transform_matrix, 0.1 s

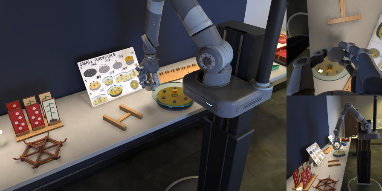R 78 -448 184, 1 -4 -100, 5 -100 4, 49, tips 0 -33 175, 30 22 176, 0 39 179, -30 24 177. Base. Camera 866 694 972, -46 -71 -53, -83 56 -4
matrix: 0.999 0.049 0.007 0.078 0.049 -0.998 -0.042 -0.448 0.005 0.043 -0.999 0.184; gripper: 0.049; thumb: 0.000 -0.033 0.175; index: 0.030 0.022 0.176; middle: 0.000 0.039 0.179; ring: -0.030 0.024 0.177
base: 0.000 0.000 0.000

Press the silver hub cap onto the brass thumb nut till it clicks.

matrix: 0.999 0.040 0.000 0.014 0.040 -0.999 -0.037 -0.441 -0.002 0.037 -0.999 0.184; gripper: 0.034; thumb: 0.000 -0.003 0.164; index: 0.030 0.012 0.173; middle: 0.000 0.011 0.171; ring: -0.030 0.012 0.173
